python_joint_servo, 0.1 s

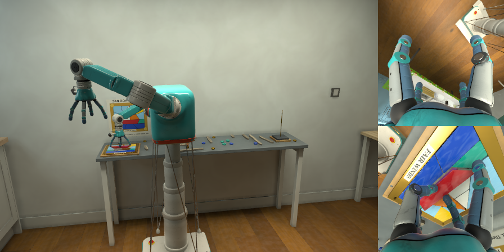R joints 28 71 -51 99 70 -71 122, 382 -446 59, 0 -2 -100, -1 -100 2, 18, tips 0 -17 122, 75 0 122, 0 15 122, -76 0 121. L joints 91 92 -62 99 -68 110 -57, 390 429 485, 0 0 -100, 0 -100 0, 126, tips 0 73 123, 73 0 123, 0 -73 123, -73 0 123. Torso joints 552. Base. Camera 107 1602 738, -13 -96 -26, -99 14 -2
right.servo_j([0.482, 1.241, -0.882, 1.725, 1.214, -1.232, 2.137])
right.gripper.move(0.018)
right.move_thumb(0.000, -0.017, 0.122)
right.move_index(0.075, 0.000, 0.122)
right.move_middle(0.000, 0.015, 0.122)
right.move_ring(-0.076, 0.000, 0.121)
left.servo_j([1.594, 1.600, -1.088, 1.734, -1.190, 1.915, -0.992])
left.gripper.move(0.126)
left.move_thumb(0.000, 0.073, 0.123)
left.move_index(0.073, 0.000, 0.123)
left.move_middle(0.000, -0.073, 0.123)
left.move_ring(-0.073, 0.000, 0.123)
torso.move(0.552)
base.move(0.000, 0.000, 0.000)

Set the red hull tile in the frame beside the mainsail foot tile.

right.servo_j([0.465, 1.226, -0.889, 1.698, 1.197, -1.206, 2.122])
right.gripper.move(0.004)
right.move_thumb(0.000, -0.009, 0.118)
right.move_middle(0.000, 0.002, 0.115)
right.move_ring(-0.075, 0.000, 0.122)
left.servo_j([1.594, 1.599, -1.088, 1.733, -1.190, 1.915, -0.994])
